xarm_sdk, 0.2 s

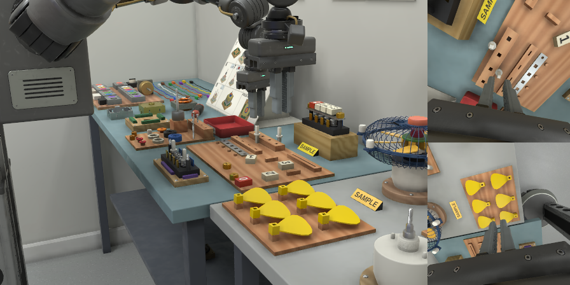R 450 -350 1073, 0 0 -100, -100 -7 0, 8. L 594 123 946, 0 0 -100, -93 -38 0, 18. Base. Camera 69 -1175 1274, 28 92 -28, 95 -30 -3
right.set_servo_cartesian([450.0, -350.4, 1073.4, -180.0, 0.1, -86.0])
right.set_gripper_position(63)
left.set_servo_cartesian([593.9, 123.3, 946.2, 179.9, -0.2, -67.9])
left.set_gripper_position(138)
base.move(0.0, 0.0, 0.0)

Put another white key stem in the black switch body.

right.set_servo_cartesian([450.0, -350.5, 1073.3, -180.0, 0.1, -86.0])
right.set_gripper_position(70)
left.set_servo_cartesian([593.1, 123.0, 928.0, 179.9, -0.2, -68.4])
